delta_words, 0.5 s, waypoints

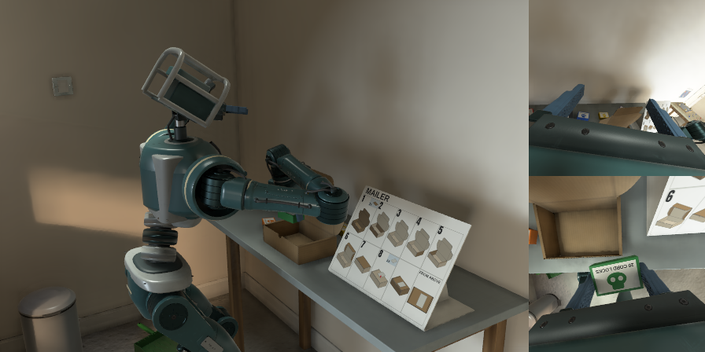R 66 626 1657, 17 97 15, 64 1 -77, 73. L -86 349 2020, 99 12 -3, -1 -23 -97, 110. Base. Camera 811, -1 29 96, 100 3 0

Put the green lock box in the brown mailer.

R right 0 close 8 L right 0 B512549474
